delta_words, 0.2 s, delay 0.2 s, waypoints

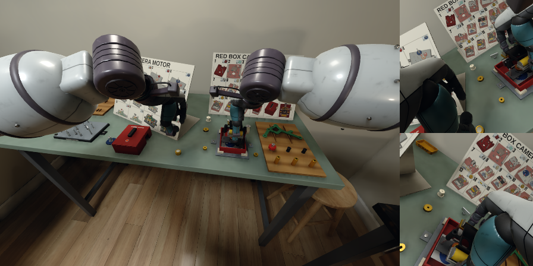R 128 328 437, 1 100 1, 15 -1 99, 56, tips 22 6 154, 22 110 155, 9 55 79. L -69 294 392, 11 99 2, -26 5 -96, 14, tips 24 -34 133, 26 -82 135, 8 -54 93. Base. Head 9 39. Camera 421, 0 63 78, 100 0 0

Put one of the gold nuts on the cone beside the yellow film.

R down 11 tipaway 0 close 16t500515500i501485500m500500501 L right 0 tipaway 0 close 1t500500500i500500500m500500500 B500500501 E496500
